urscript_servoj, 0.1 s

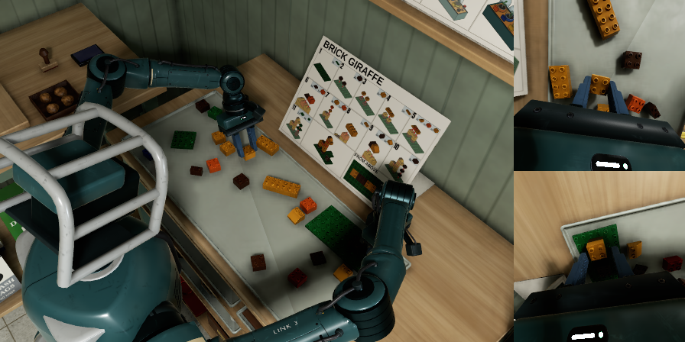R joints 102 17 -118 61 -67 75 -58, 587 -138 70, 0 0 -100, -99 -11 0, 43. L joints 103 54 -118 79 121 -68 -76, 518 310 54, 0 -34 -94, -100 2 0, 30. Torso joints 337. Base. Camera -1 -532 1140, 35 54 -77, 83 -55 -1
servoj([1.7865, 0.3007, -2.0628, 1.0684, -1.1700, 1.3099, -1.0153]) # right
rq_move(154) # right
servoj([1.7916, 0.9485, -2.0535, 1.3870, 2.1090, -1.1919, -1.3188]) # left
rq_move(184) # left
set_torso([0.337])
set_base([0.000, 0.000, 0.0000])

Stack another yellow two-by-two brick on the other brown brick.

servoj([1.8337, 0.3400, -2.0710, 1.1515, -1.1591, 1.3141, -0.8633]) # right
servoj([1.8361, 0.8844, -2.0675, 1.4157, 2.1249, -1.1797, -1.2202]) # left
rq_move(254) # left
set_base([0.000, 0.000, -0.0001])
